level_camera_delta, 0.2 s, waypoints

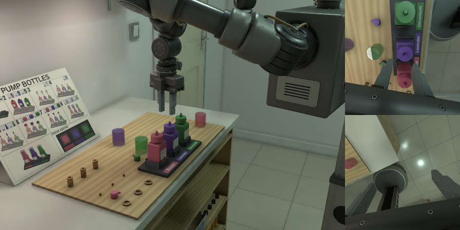R 308 296 1595, 0 100 0, 63 0 77, 110. L -17 411 1125, 0 100 0, 77 0 -64, 36. Base. Camera 595, 0 36 93, 100 0 0

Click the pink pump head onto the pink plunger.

R500500500 L472501450500443500500
